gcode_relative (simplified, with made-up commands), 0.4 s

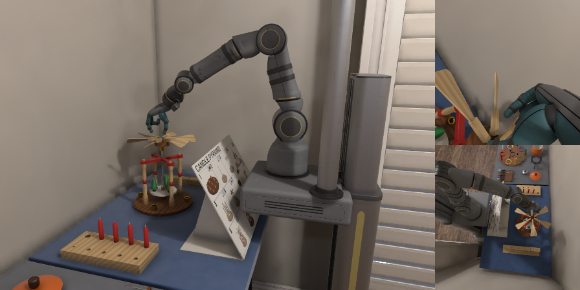R 528 -11 296, 7 -21 -97, 100 7 6, 24, tips 13 14 104, 13 65 105, 5 37 59. Base. Camera -5 1032 537, 27 -93 -25, -96 -28 0

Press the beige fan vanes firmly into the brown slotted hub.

G91 G1 X18.0 Y-7.9 Z17.5 A5.3 B2.7 C9.3 S15.6
M100 (thumb) 0.0 1.5 0.7
M100 (index) 0.1 -1.1 1.0
M100 (middle) 0.0 -0.6 1.0
